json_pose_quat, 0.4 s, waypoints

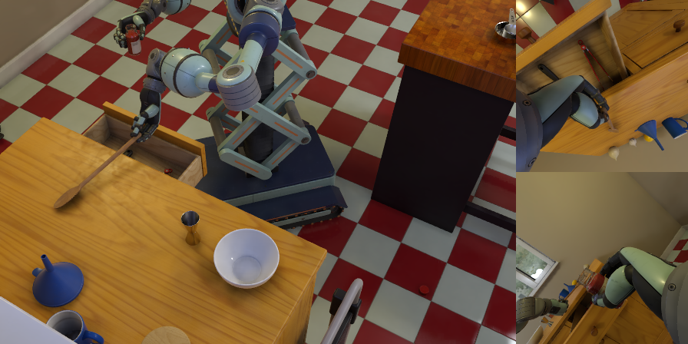R 425 -12 929, 0 100 -1, 100 0 5, 36, tips 15 21 124, 21 72 125, 4 72 125, -12 72 121. L 470 439 946, 63 77 0, 0 0 100, 0, tips 15 -40 123, 24 -58 126, 5 -46 122, -10 -43 56. Camera 441 1560 2081, -17 -62 -77, -96 27 0
{"right": {"position": [0.425, -0.012, 0.929], "rotation": [0.487, -0.487, -0.515, -0.510], "gripper": 0.036, "thumb": [0.015, 0.021, 0.124], "index": [0.021, 0.072, 0.125], "middle": [0.004, 0.072, 0.125], "ring": [-0.012, 0.072, 0.121]}, "left": {"position": [0.470, 0.439, 0.946], "rotation": [0.238, 0.239, 0.665, 0.667], "gripper": 0.000, "thumb": [0.015, -0.040, 0.123], "index": [0.024, -0.058, 0.126], "middle": [0.005, -0.046, 0.122], "ring": [-0.010, -0.043, 0.056]}}

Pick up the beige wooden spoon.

{"right": {"position": [0.425, -0.012, 0.930], "gripper": 0.021, "thumb": [0.016, 0.044, 0.118], "index": [0.020, 0.062, 0.123], "middle": [0.004, 0.064, 0.123], "ring": [-0.012, 0.068, 0.121]}, "left": {"position": [0.469, 0.439, 0.899], "rotation": [0.240, 0.236, 0.667, 0.665], "thumb": [0.019, -0.053, 0.118], "index": [0.021, -0.044, 0.120], "middle": [0.005, -0.045, 0.121]}}
